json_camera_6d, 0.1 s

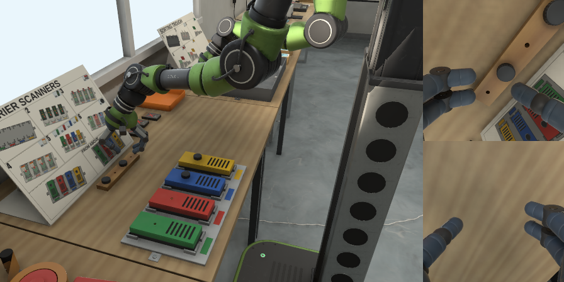R -4 -191 1319, 0 86 52, 98 -10 17, 67, tips 0 -43 145, 12 42 147, -12 42 146. L -254 34 1035, 1 86 52, -98 10 -15, 33, tips 0 26 130, 12 -25 131, -12 -25 130. Base. Camera 623, 0 -86 -52
{"right": {"position": [-0.004, -0.191, 1.319], "rotation": [-0.201, -0.505, 0.839, 0.980, -0.104, 0.172], "gripper": 0.067, "thumb": [0.000, -0.043, 0.145], "index": [0.012, 0.042, 0.147], "middle": [-0.012, 0.042, 0.146]}, "left": {"position": [-0.254, 0.034, 1.035], "rotation": [0.181, 0.506, -0.843, -0.983, 0.105, -0.148], "gripper": 0.033, "thumb": [0.000, 0.026, 0.130], "index": [0.012, -0.025, 0.131], "middle": [-0.012, -0.025, 0.130]}, "base": [0.000, 0.000, 0.000]}

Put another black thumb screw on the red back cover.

{"right": {"position": [-0.003, -0.191, 1.319], "rotation": [-0.201, -0.505, 0.840, 0.980, -0.104, 0.172], "gripper": 0.067, "thumb": [0.000, -0.044, 0.145], "index": [0.012, 0.042, 0.147], "middle": [-0.012, 0.042, 0.147]}, "left": {"position": [-0.272, 0.041, 1.039], "rotation": [0.180, 0.504, -0.845, -0.984, 0.094, -0.154], "gripper": 0.033, "thumb": [0.000, 0.026, 0.130], "index": [0.012, -0.025, 0.131], "middle": [-0.012, -0.025, 0.130]}, "base": [0.000, 0.000, 0.000]}
